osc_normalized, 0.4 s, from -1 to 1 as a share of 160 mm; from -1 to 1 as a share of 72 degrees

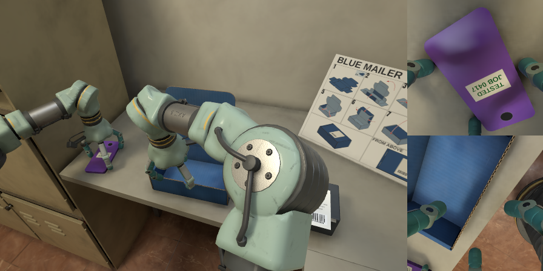R 521 15 119, 21 0 -98, -98 0 -21, 77, tips 0 -46 146, 41 23 147, -40 23 147. L 603 334 14, 1 -1 -100, -24 97 -1, 104, tips 0 64 147, 53 -30 146, -47 -28 146. Base. Camera 136 -226 615, 71 29 -64, 34 -94 -5

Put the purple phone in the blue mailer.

[0.000, 0.000, 0.000, 0.000, 0.000, 0.000, -0.08, 0.000, 0.000, 0.000, 0.000, 0.000, 0.000, 0.000, 0.000, 0.000, 0.000, 0.000, 0.000, 0.000, 0.000, 0.000, 0.06, 0.000, -0.118, -0.003, -0.116, 0.067, -0.005, 0.089, 0.052, -0.016, 0.000, 0.000, 0.000]
